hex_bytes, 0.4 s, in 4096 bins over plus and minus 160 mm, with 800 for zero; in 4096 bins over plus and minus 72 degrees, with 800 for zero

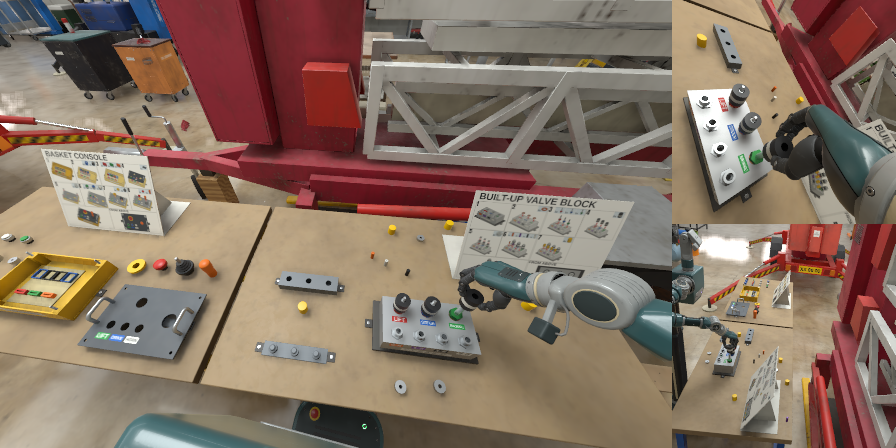R 320 509 213, 0 100 1, -53 -1 85, 28, tips 15 24 124, 25 66 125, 5 69 125, -10 43 56, -22 41 51. Base. Camera 698, 0 76 66, 100 0 0

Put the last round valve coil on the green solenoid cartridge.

7FF7FF9A9800800800DC0800800800800800800800800800800800800800800800800800800
